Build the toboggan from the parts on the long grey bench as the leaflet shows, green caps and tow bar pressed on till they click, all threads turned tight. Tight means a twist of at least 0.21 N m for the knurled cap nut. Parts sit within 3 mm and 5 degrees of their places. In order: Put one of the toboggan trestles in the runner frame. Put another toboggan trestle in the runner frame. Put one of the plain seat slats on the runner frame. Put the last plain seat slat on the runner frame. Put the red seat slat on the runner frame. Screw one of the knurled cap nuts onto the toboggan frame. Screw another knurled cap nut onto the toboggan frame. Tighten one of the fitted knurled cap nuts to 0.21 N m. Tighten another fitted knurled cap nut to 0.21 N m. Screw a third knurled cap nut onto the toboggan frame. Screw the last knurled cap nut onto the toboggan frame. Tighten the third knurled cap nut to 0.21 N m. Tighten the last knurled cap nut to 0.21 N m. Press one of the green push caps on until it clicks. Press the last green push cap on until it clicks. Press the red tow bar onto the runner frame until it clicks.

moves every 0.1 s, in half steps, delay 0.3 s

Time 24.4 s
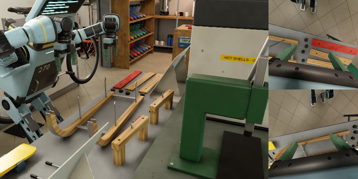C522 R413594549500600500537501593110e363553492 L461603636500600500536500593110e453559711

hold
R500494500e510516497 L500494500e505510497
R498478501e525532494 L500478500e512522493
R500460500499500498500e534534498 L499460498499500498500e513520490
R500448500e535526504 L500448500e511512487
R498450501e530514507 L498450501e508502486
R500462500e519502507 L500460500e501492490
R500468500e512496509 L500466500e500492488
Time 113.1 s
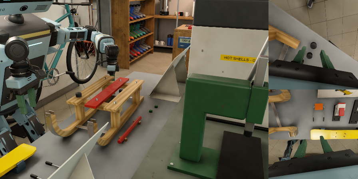C522 R407601442500600500482500402046e335558417 L464643621500600499503501600050e420571683

L500534500
L500520500
hold
L500500500
hold
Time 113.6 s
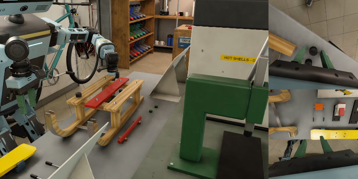C522 R407601442500600500482500402046e335558417 L463653621500600500504500600050e422574681

hold
L500500500500500500460
L500500500500500500460
L500500500500500500460
L500500500500500500469
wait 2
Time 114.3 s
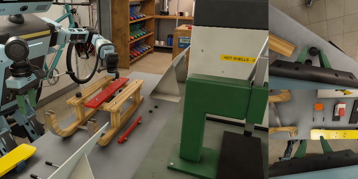C522 R407601442500600500482500402046e335558417 L463654621500600500504500600038e422575681

R505500504500496500500 L500490500
R512502511500490500500 L500472500
R522504520500482500500 L500448500
R529506527500474500500 L500426500
R533506534500468500500 L500408496501496502500
R536508539500464500500 L499402487501490502500
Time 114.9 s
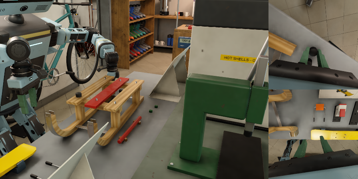C522 R408601443500600500485500401046e336558417 L463652621501600500504500600027e422574681

R535508542499464498500 L499404475500482500500
R534508543499464498500 L496410463500476500500
R530506545500464500500 L496422455501470502500
R530508547500464500500 L495438451501466502500e536484471
R529508550500464500500 L496450448500466500500
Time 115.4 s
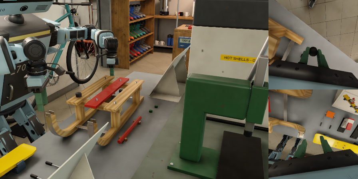C522 R417603452500600500515500401046e347558420 L463628619501600500496500600027e421569682

R526508550500464500500e540494520 L494460449500466500500
R525506551500464500500 L494468449498466501500
R524506553501462497500 L494470449498464501500
R521508556502462499500 L494474449500464500500
R519508557500464500500 L494474449500466500500
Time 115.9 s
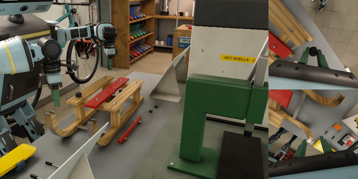C522 R424604463500600500544500410046e359558425 L462612607500600501470500595027e430566674

R517508558500464500500 L494478449500466500500
R515506559500464500500 L495488451500466500500
R513506563499464498500 L494508457500470500500
R511508564499464498500 L496532467500478500500
R511508566500464500500 L497544480500488500500
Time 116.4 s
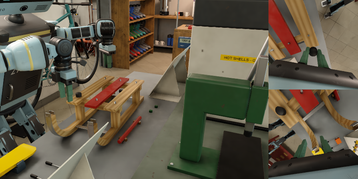C522 R430607480500600500575500433046e371558432 L460604592500600500438500578027e439564664

R509506567500464500500e539498537 L499538491497494499500
R507506568502464499500e535496537 L499526498e498502504
R505506568502466499500
R501506563500468500500
R501508554500472500500
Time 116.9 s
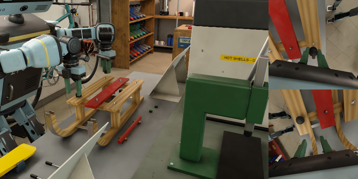C522 R434609497500600500593500463046e382559441 L459611584500600500425500566027e443566658

R501504544500478500500
R501504535500484500500
R499502524500490500500
L500500500
R501500502
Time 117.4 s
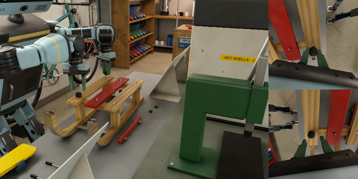C522 R435610513500600500599500490046e390559450 L459613584500600500425500566027e442566658

hold
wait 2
R499502498 L499500498
R499506498 L495502496
R498510497 L493502493502500499500
R498512497 L493504493
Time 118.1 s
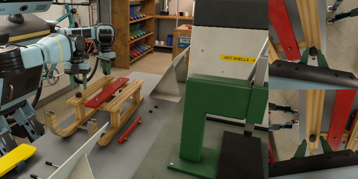C522 R435610516500600500600500494046e391559453 L459613584500600500425500566027e442566659

R498510497 L493504493
R498510497 L494506494
R498510497 L495508496
R498512497 L499510498
R501512497 L500510500
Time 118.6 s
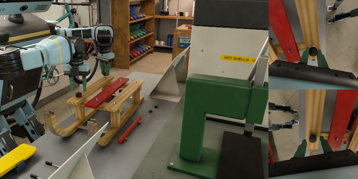C522 R434613515500600500600500494046e391561452 L458613583500600500425500566027e443566657

R502512499 L500512500
R500510500 L500512500
R500510500 L500510500
R500510500 L500508500
R500512500
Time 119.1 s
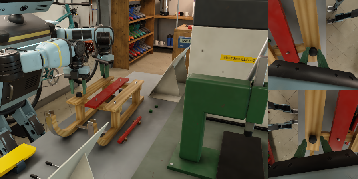C522 R434616514500600500600500494046e391562451 L457616582500600500425500566027e443567657

R500510500
hold
hold
hold
R500500500500528500460 L500504500500544500500
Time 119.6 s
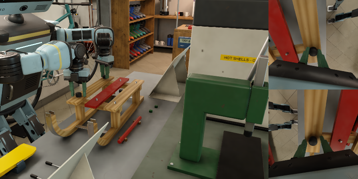C522 R434619514500600500600500494046e390564451 L457617582500600500425500566027e443568657

R500500500500556500460 L500504500500590500500
R500500500500566500460 L500504500500608500500
R500500500500568500472 L500504500500610500500e500498500
R503500501500568500500e501492502 L502504499500608500500
R503500501501568502500 L502504499500608500500
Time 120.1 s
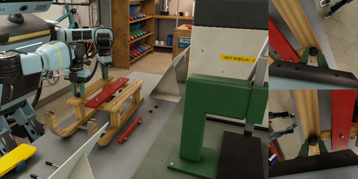C522 R434619514500600500595500468027e390564451 L457617582500600500458500591027e443568657

R503500501501568502500 L502504499500608500500
R503500501500570500500 L502504499500608500500
R503500501500570500500 L502504499500610500500e500498500
R503500501501568502500 L502504499500610500500
R503500501501568502500 L501504497500608500500
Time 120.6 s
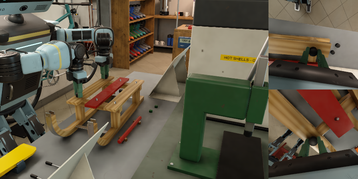C522 R434619514500600499557499418026e390563451 L457617582501600500554500584027e443568657

R503500501500568500500 L501504497500610500500
R503500501500568500500 L501504497500610500500e502498496
R503500501502570499500e500494500 L501504497500610500500
R503500501502570499500 L501504497500608500500
R503500501500568500500 L501504497500608500500
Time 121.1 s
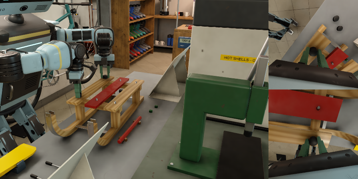C522 R434619514500600499496499400026e391563451 L457618582500600500600500499027e443569657

R504500500500568500500 L500504496500610500500
R504500500502568499500 L500504496500610500500e502498496
R504500500502568499500 L498504497500610500500
R504500500500568500500 L498504497500610500500
R504500500500568500500 L498504497500610500500
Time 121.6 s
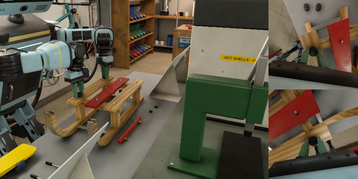C522 R434619514500600499437499422026e391562451 L458618582500600500553500415027e443568657

R504500500502570499500 L498504497500610500500e501498497
R503500498502570499500 L498504497500608500500
R503500498500568500500 L499504498500608500500
R503500498500568500500 L497504499500610500500
R503500498500564500500 L497504499500602500500e501498497
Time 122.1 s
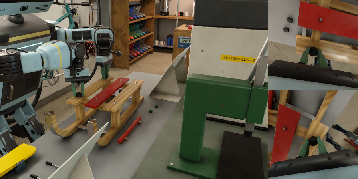C522 R434619514500600499403500476026e391562451 L458618582500600500457500410027e443568657

R503500498500540500500 L497504499500566500500
R503500498500514500500
hold
hold
R500500500 L500500500
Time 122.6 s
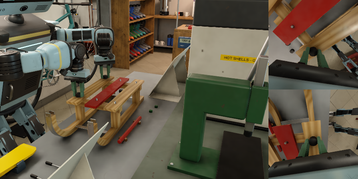C522 R434619514500600499403500524026e391562451 L457618582500600500406500466027e443568657

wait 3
R502500499500454500517 L500502500500454500517
R503500498500408500500 L499504498500408500500
R502500499500390500500 L499502498500392500500
R500500500500390500500 L500500500501390502500e500496500
R500500500500388500500 L498500501501388502500
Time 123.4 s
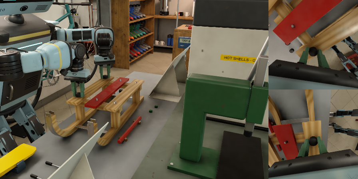C522 R434619514500600499401500513035e391562451 L457618582500600500411500455036e443568657

R500500500500388500500 L500500500502390499500
R500502500500390500500 L500502500502390499500
R500500500502390499500 L500500500500388500500e500496500
R500500500502390499500 L500500500500390500500
R500500500499390498500e500494500 L500500500500390500500
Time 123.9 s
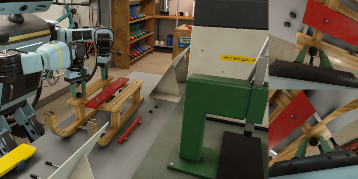C522 R434619514500600499438499421043e391563451 L457618582500600500492500400044e443569657

R500500500499390498500 L500500500500390500500
R500500500500388500500 L500500500500390500500
R500500500500390500500 L500500500500390500500e500496500
R500500500500390500500 L500500500500390500500
R500500500500390500500 L500498500500390500500
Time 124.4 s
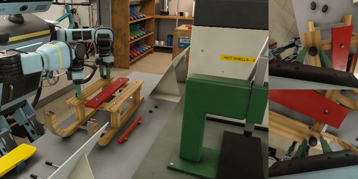C522 R434619514500600499536499407043e391563451 L457618582500600500582500443044e443569657

R500500500500390500500 L500500500500390500500
R500500500501390497500 L500500500500390500500e500496500
R500500500501390497500 L500500500500388500500
R502500499500390500500e500494500 L500500500500388500500
R502500499500390500500 L500500500500390500500
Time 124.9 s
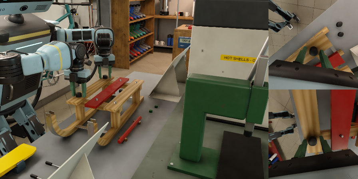C522 R434619514499600499599500483043e391564451 L457618582500600500591500541044e443569657

R503498501500390500500 L500500500500390500500
R500500500500388500500 L500500500500390500500e500496500
R500500500499390498500 L500500500500390500500
R500500500499390498500 L500500500500390500500
R500500500500390500500 L500500500500390500500
